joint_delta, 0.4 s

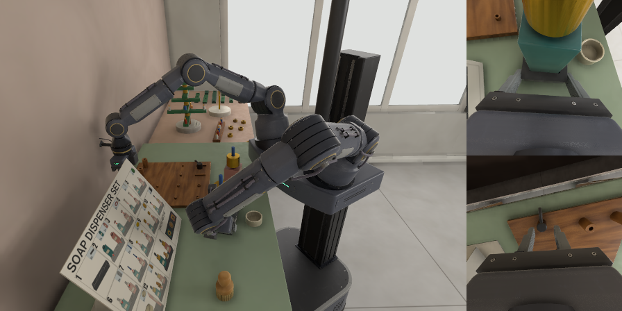R joints -2 62 -25 57 2 60 27, 628 -294 62, 0 0 -100, -61 -79 0, 39. L joints 10 65 17 81 -6 63 -125, 447 59 24, -45 -46 -77, -71 70 0, 88. Torso joints 520. Base. Camera 768 644 672, -47 -73 -50, -84 54 0

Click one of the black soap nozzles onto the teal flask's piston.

R505530501487505485516500 L500501501498501503499493 B500500500
